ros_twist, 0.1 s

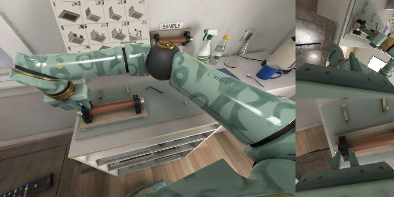R 497 128 100, 25 -3 -97, -12 -99 0, 23. L 418 327 184, 0 -62 -79, 0 -79 62, 30. Base. Head -20 49. Camera 170 -26 445, 61 -22 -76, -34 -94 0

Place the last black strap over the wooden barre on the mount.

right_twist: {linear: {x: 0.001, y: 0.006, z: -0.037}, angular: {x: 0.00, y: 0.00, z: 0.00}}
right_gripper: {position: 0.000}
left_twist: {linear: {x: 0.000, y: 0.000, z: 0.000}, angular: {x: 0.00, y: 0.00, z: 0.00}}
left_gripper: {position: 0.030}
cmd_vel: {linear: {x: 0.000, y: 0.000}, angular: {z: 0.00}}
head: {pan: 0.00, tilt: 0.00}
